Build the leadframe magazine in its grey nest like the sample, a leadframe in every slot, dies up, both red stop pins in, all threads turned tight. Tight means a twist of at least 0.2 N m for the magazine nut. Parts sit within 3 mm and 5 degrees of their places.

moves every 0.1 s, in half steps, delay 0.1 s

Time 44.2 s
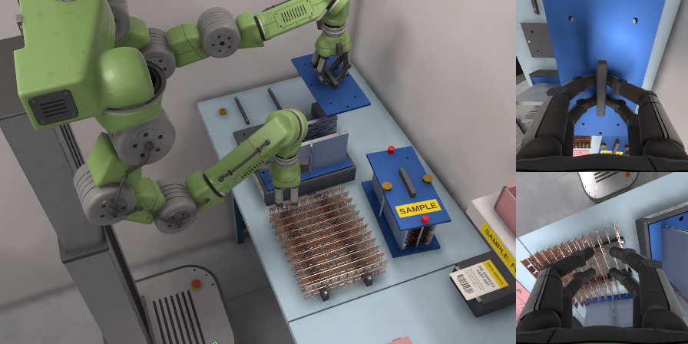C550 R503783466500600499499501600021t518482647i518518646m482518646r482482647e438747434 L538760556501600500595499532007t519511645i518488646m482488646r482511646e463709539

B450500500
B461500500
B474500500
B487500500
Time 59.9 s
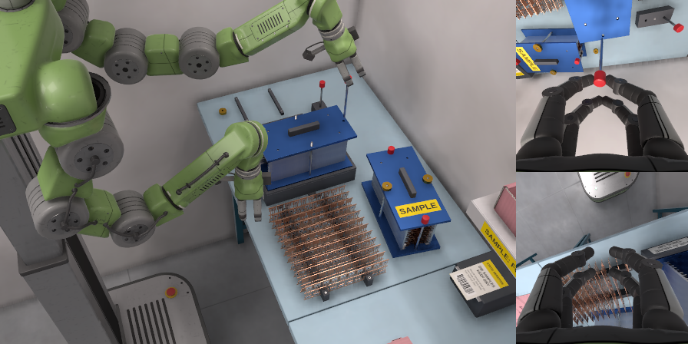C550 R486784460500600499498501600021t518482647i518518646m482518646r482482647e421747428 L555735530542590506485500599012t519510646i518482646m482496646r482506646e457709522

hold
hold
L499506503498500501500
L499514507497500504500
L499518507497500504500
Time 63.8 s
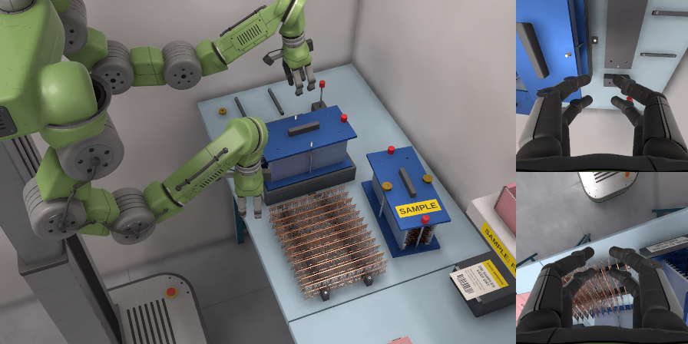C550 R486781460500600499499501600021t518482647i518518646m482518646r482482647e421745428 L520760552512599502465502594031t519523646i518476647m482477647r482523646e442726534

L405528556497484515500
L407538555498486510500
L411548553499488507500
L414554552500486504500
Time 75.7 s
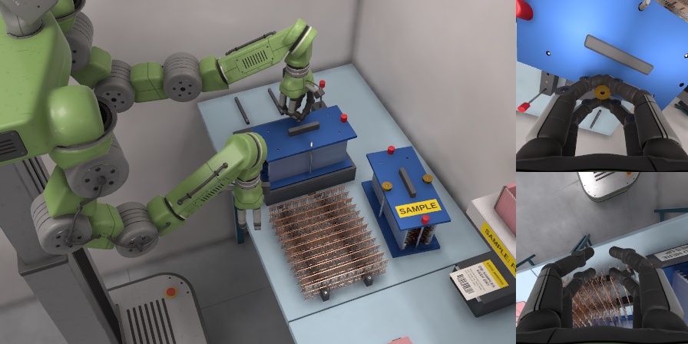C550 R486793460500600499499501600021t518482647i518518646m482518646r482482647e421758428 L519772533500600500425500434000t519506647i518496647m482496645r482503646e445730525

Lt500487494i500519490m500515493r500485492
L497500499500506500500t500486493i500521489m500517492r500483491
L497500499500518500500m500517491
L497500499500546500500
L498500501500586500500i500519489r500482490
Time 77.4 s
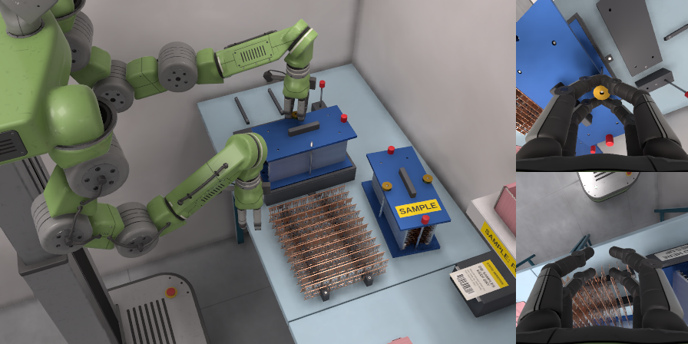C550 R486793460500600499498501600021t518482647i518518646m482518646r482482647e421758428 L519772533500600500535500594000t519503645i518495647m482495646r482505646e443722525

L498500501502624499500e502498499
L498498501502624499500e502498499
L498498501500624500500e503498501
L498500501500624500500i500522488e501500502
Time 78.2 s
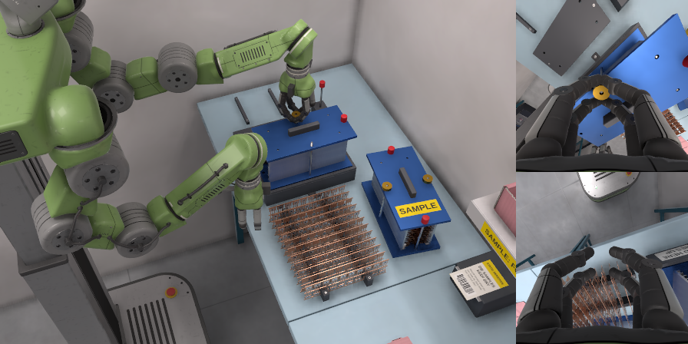C550 R486793460500600499499501600021t518482647i518518646m482518646r482482647e421758428 L519772533500600500578500438000t518504646i518494647m482495646r482505647e443722525

L498500501500624500500e503502501
L496498502500624500500e503498501
L496498502500624500500e503496501
L499498503499624498500
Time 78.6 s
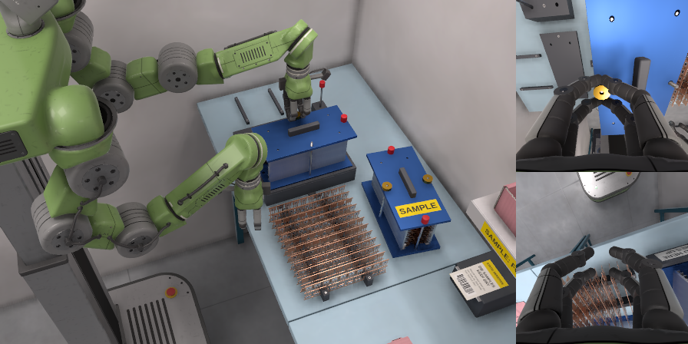C550 R486793460500600499499501600021t518482647i518518646m482518646r482482647e421758428 L519772533500600500512500401000t519504646i518494647m482495646r482505647e443722525

L498500501499598498500
L498498501500550500500
L498498501500514500500
L498500501500502500500t500490495i500520490m500516492r500483491
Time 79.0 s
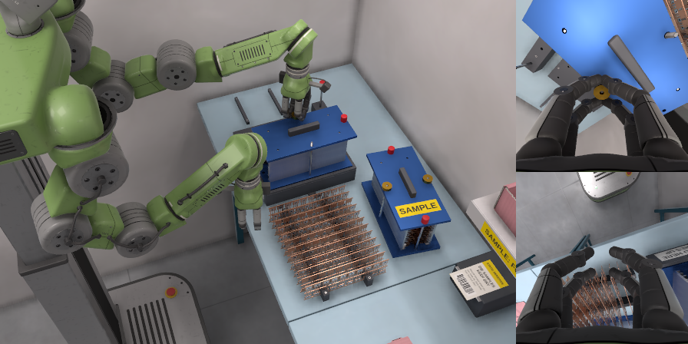C550 R486793460500600499499501600021t518482647i518518646m482518646r482482647e421758428 L519772533500600500458500409000t519504646i518494647m482495646r482505647e442720525

Lt500488494i500522489m500518491r500481490
L498498501i500523488m500519490r500480489
L498498501500496500500t500490494i500520489m500516491r500482490
L498500501500490500500t500498497i500509494m500507495r500492495
L498498501500464500500t500507500i500497498m500495499r500504499
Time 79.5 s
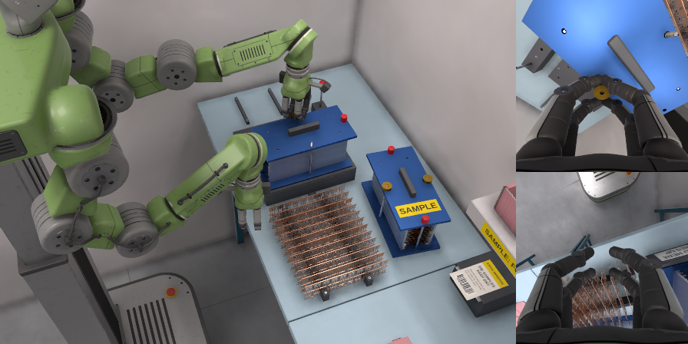C550 R486793460500600499499501600021t518482647i518518646m482518646r482482647e421758428 L519772533500600500459500409000t519504646i518494647m482495646r482505647e442720525

L498498501500422500500t500509501i500492500m500491501r500508500
L497496499500392500500
L497498499500380500500i500494501r500507501
L497498499502378499500
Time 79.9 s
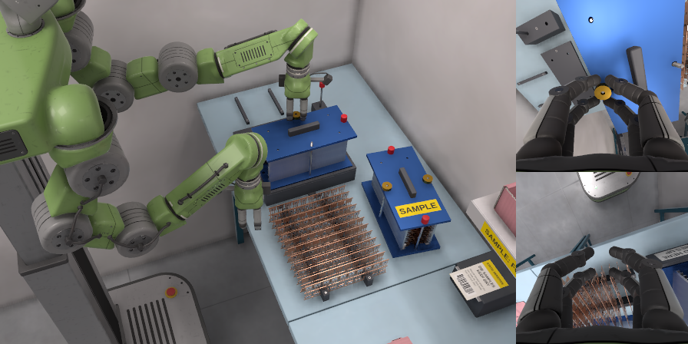C550 R486793460500600499498501600021t518482647i518518646m482518646r482482647e421758428 L519772533500600500505500400008t519512646i518489646m482488646r482511646e443722525

L497498499500378500500r500501500
L497498499500380500500
L498498501500380500500
L497498499501380502500
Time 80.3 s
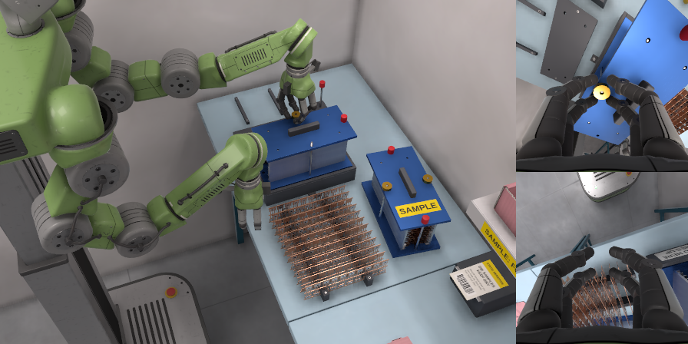C550 R486793460500600499499501600021t518482647i518518646m482518646r482482647e421758428 L519772533500600500580500440012t519514647i518486647m482486647r482514647e444727525

L497498499501378502500
L497498499500378500500e505510502
L497498499500378500500e501502502
L496498500500380500500
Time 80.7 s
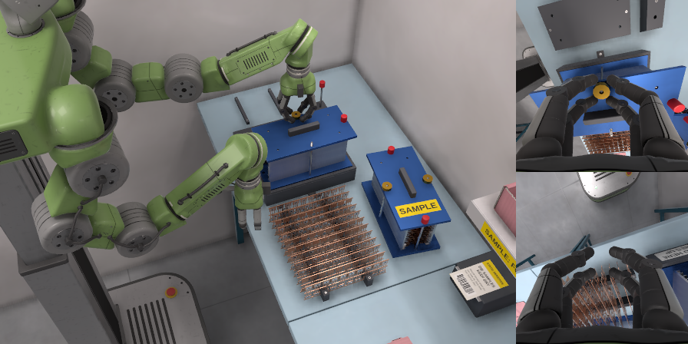C550 R486793460500600499499501600021t518482647i518518646m482518646r482482647e421758428 L519772533500600500597500522012t519514647i518486647m482486647r482514647e445731525

L496498500500380500500e504502500
L498500501500378500500e504498500
L498498501500378500500e504496500
L497500499501380502500e504500500
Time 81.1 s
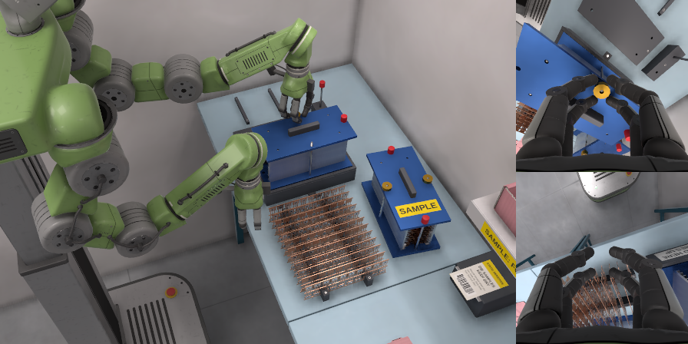C550 R486793460500600499499501600021t518482647i518518646m482518646r482482647e421757428 L519771533500600500546500589012t519514647i518486647m482486647r482514646e445731525

L497498499500380500500e504500500
L497498499500378500500e503500501
L498498501500378500500e503498501
L497498499500378500500e504500500
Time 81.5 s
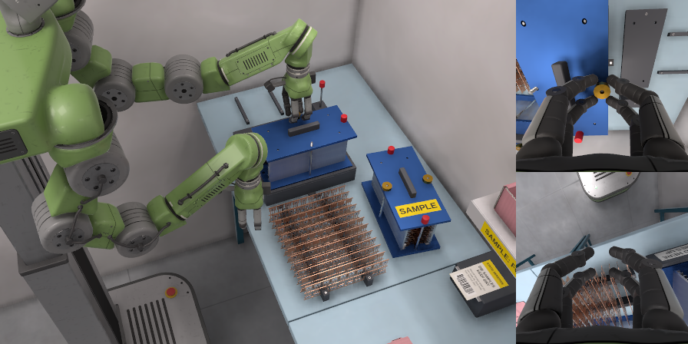C550 R486793460500600499499501600021t518482647i518518646m482518646r482482647e421757428 L519772533500600500462500593012t519514647i518486647m482486647r482514646e445731525

L496498500500380500500e502502499
L496498500500380500500e500500500
L498498501500378500500e501498502
L497500499500378500500e504500500
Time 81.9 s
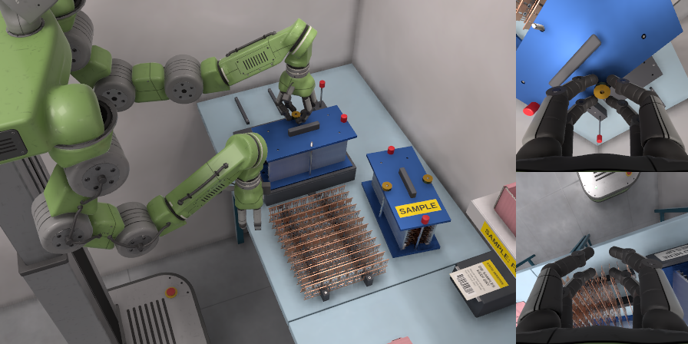C550 R486793460500600499499501600021t518482647i518518646m482518646r482482647e421757428 L519771533500600500405500531012t519514647i518486647m482486647r482514646e445731525

L497500499500378500500e503502501
L497498499500378500500
L498498501500378500500
L498498501500404500500
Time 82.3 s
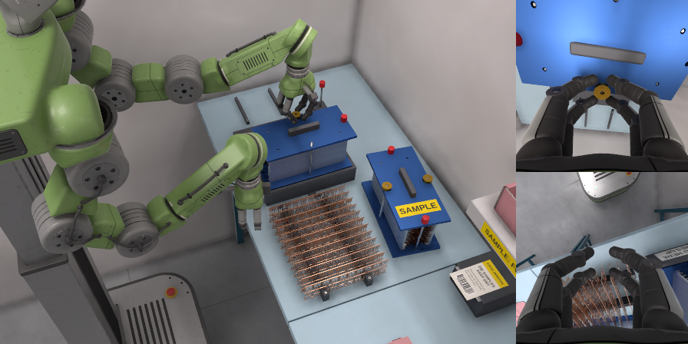C550 R486793460500600499499501600021t518482647i518518646m482518646r482482647e421757428 L519772533500600500421500438012t519514647i518486647m482486647r482514646e446733525

L496498500500452500500
L496498500
hold
L497498499502500499500
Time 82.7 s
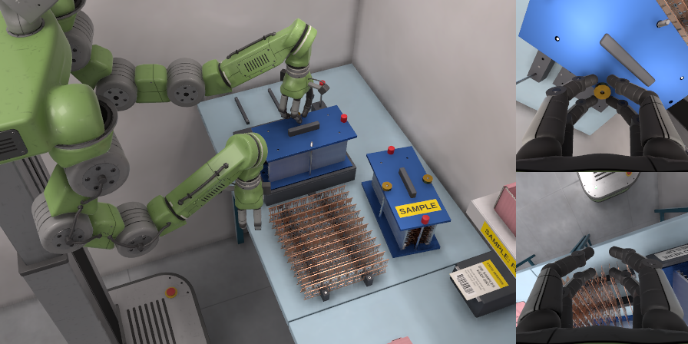C550 R486793460500600499499501600021t518482647i518518646m482518646r482482647e421757428 L519772533500600500445500416012t519514647i518486647m482486647r482514646e446734525

hold
L497498499500500500500
L498498501500502500500t500495500i500505500m500505500r500495500
L498498501500506500500
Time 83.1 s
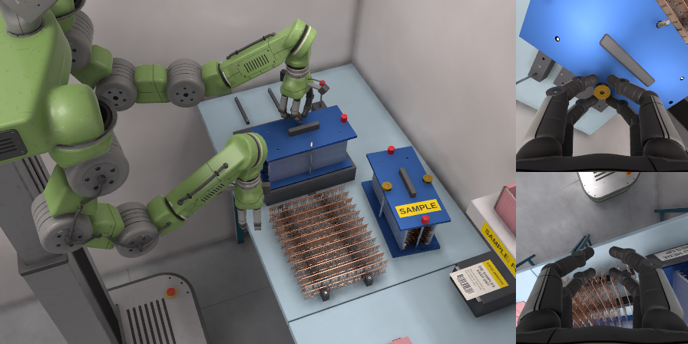C550 R486793460500600499499501600021t518482647i518518646m482518646r482482647e421757428 L519772533500600500445500416012t519514647i518486647m482486647r482514646e446735525

L497500499500508500500t500495500i500506500m500506500r500495500
L496498500500510500500t500495500i500506500m500506500r500495500
L496498500500512500500t500495500i500506500m500506500r500495500
L498498501500516500500t500498499i500504498m500504498r500496498
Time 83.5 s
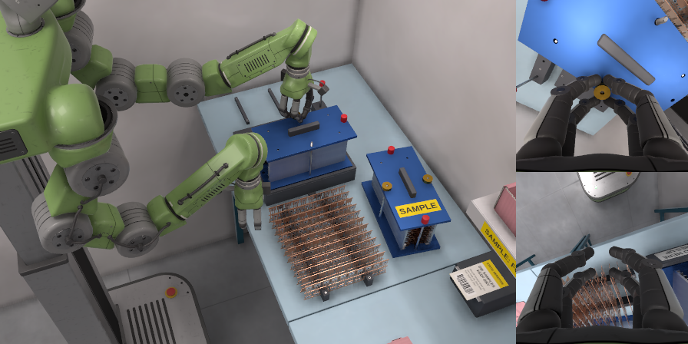C550 R486793460500600499499501600021t518482647i518518646m482518646r482482647e421757428 L519772533500600500441500419000t519508647i518492647m482491647r482510647e446734525

L498500501500540500500t500493497i500511495m500511495r500489496
L497500499500578500500t500489495i500517492m500516492r500484493
L497498499500604500500t500488495i500517492m500516492r500484493
L497498499500614500500t499488494i500518491m500517491r500483491
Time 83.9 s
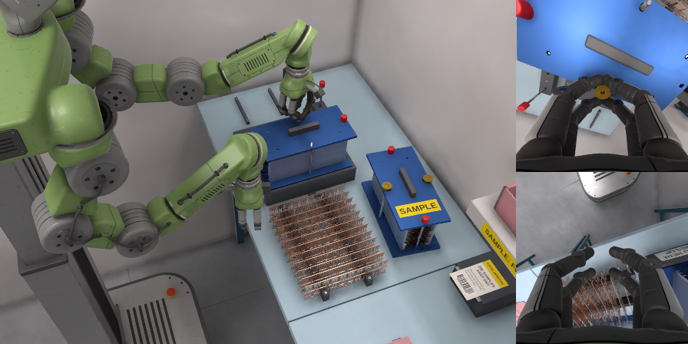C550 R486793460500600499499501600021t518482647i518518646m482518646r482482647e421757428 L519772533500600500419500441000t519506646i518494646m482495646r482506646e446733525

L497496499499616498500t499489494i500518490m500516491r500483490
L497496499499618498500t499488494i500519490m500517491r500482490
L497498499500618500500
L498496501500616500500
